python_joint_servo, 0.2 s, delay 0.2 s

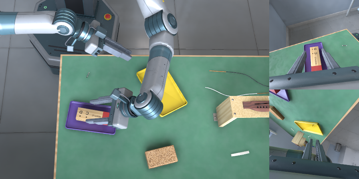R joints 69 -2 -82 96 -124 42 -6, 498 364 122, 8 86 -51, -95 -9 -31, 14. L joints 60 35 -35 61 94 -97 -74, 724 268 84, -2 -70 -71, -100 3 0, 62. Torso joints 624. Camera 1007 367 1115, -35 4 -93, -12 99 8
right.servo_j([1.203, -0.031, -1.438, 1.681, -2.162, 0.730, -0.099])
right.gripper.move(0.014)
left.servo_j([1.041, 0.609, -0.608, 1.071, 1.641, -1.693, -1.297])
left.gripper.move(0.062)
torso.move(0.624)

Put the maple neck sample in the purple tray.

left.servo_j([1.105, 0.622, -0.594, 1.078, 1.660, -1.753, -1.248])
